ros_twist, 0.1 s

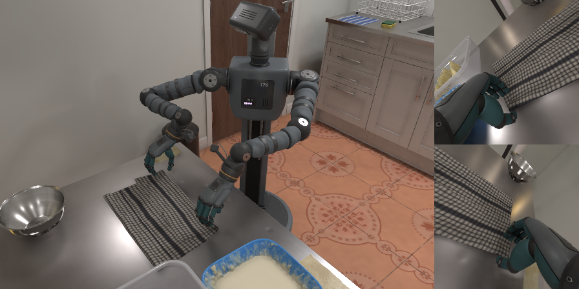R 349 -339 35, 0 -1 -100, 55 -83 1, 44, tips 15 18 124, 21 76 125, 4 77 125, -12 77 122, -28 79 109. L 575 -114 54, 0 0 -100, -74 68 0, 44, tips 15 -18 124, 21 -76 125, 4 -76 125, -12 -77 122, -28 -79 109. Camera 1356 23 832, -83 -12 -55, -14 99 -1

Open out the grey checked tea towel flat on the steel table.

right_twist: {linear: {x: -0.002, y: 0.003, z: -0.019}, angular: {x: 0.00, y: 0.00, z: 0.00}}
right_gripper: {position: 0.045}
right_thumb: {thumb_x: 0.000, thumb_y: 0.000, thumb_z: 0.000}
right_index: {index_x: 0.000, index_y: 0.000, index_z: 0.000}
right_middle: {middle_x: 0.000, middle_y: 0.000, middle_z: 0.000}
right_ring: {ring_x: 0.000, ring_y: 0.000, ring_z: 0.000}
right_little: {little_x: 0.000, little_y: 0.000, little_z: 0.000}
left_twist: {linear: {x: 0.016, y: -0.016, z: -0.081}, angular: {x: -0.03, y: 0.01, z: -0.02}}
left_gripper: {position: 0.045}
left_thumb: {thumb_x: 0.000, thumb_y: 0.000, thumb_z: 0.000}
left_index: {index_x: 0.000, index_y: 0.000, index_z: 0.000}
left_middle: {middle_x: 0.000, middle_y: 0.000, middle_z: 0.000}
left_ring: {ring_x: 0.000, ring_y: 0.000, ring_z: 0.000}
left_little: {little_x: 0.000, little_y: 0.000, little_z: 0.000}
